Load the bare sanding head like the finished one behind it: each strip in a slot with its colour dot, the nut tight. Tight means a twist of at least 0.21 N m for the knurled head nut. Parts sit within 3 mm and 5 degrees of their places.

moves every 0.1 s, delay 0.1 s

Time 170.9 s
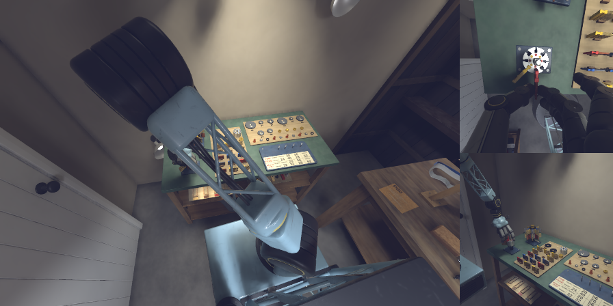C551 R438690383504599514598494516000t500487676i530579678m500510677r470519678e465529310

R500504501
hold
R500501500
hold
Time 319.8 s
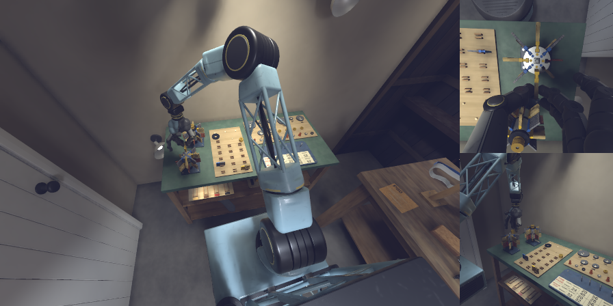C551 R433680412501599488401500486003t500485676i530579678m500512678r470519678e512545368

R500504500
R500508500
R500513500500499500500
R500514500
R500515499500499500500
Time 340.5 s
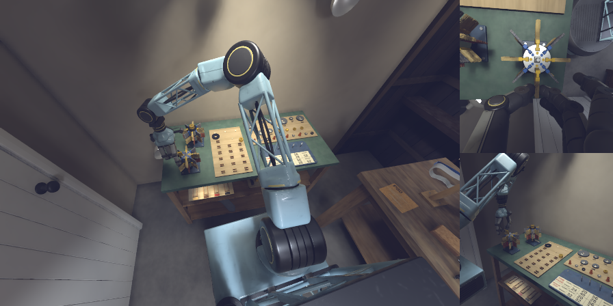C551 R420681396512599495515494401002t500487676i530579678m500513678r470519678e511557377

R500515500
R500513500
R500509500
R500505499
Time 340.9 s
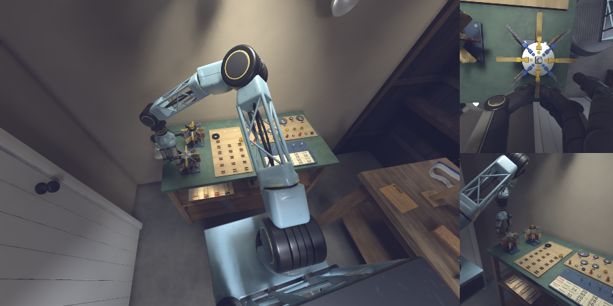C551 R420687396512599495515494401002t500487676i530579678m500513678r470519678e510560378

hold
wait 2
Rt500490500m500508500
Rt500488499m500507499
Rt500489498
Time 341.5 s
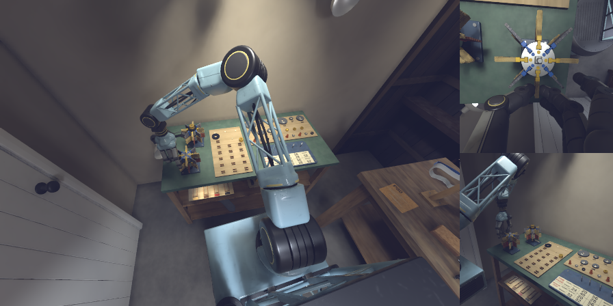C551 R420688396512599495515494401007t500484676i530579678m500515678r470519678e509560379

Rt500493499m500506500
Rt500501500m500502500
Rt500504501
Rt500505501
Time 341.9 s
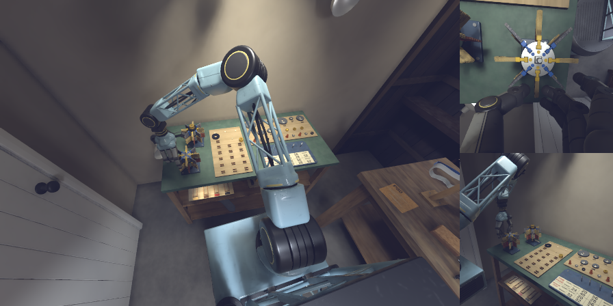C551 R420688396512599495515494401021t500477675i530579678m500521678r470519678e509560379

hold
hold
hold
hold
R500493500e503499501
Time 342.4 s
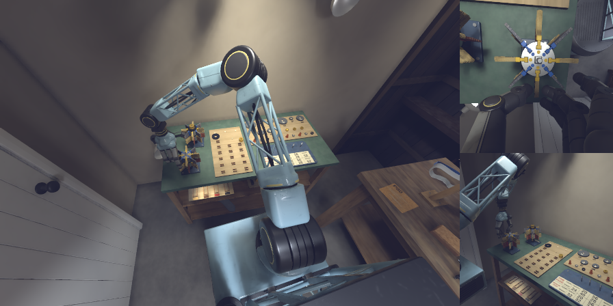C551 R420688396512599495515494401017t500481676i530579678m500521678r470519678e509560379

R501486501500501500500
R503480504500507500500
R507480508500516500500
R512487515500530501500
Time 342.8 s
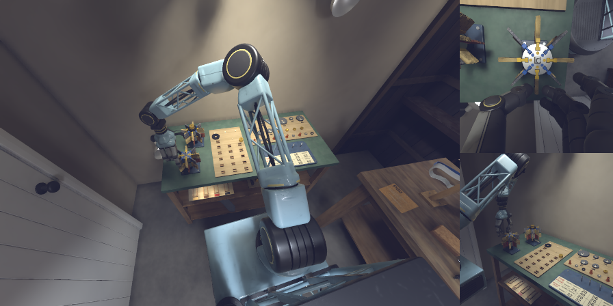C551 R421682397512599495508494401016t500481676i530579678m500521678r470519678e512557377

R517495521501543501500
R519499525501550501500
R519500525501552501500e513490495
R518500524501550501500
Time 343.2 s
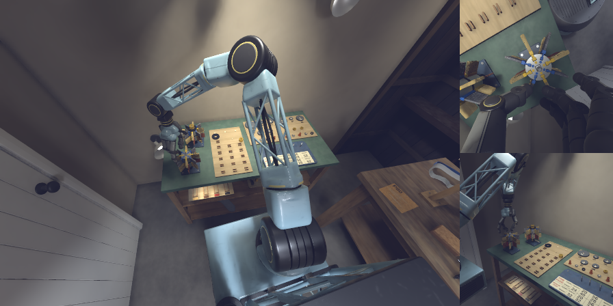C551 R426680404507599491456495410016t500481676i530579678m500521678r470519678e515553375

R517500521501544501500
R511499514501530500500
R506501507500516500500
R502501503500506500500
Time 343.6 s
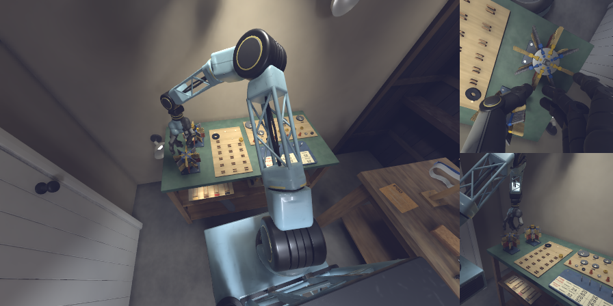C551 R433679413500600491411495455016t500481676i530579678m500521678r470519678e519548373

hold
hold
R500500499500500500500
hold
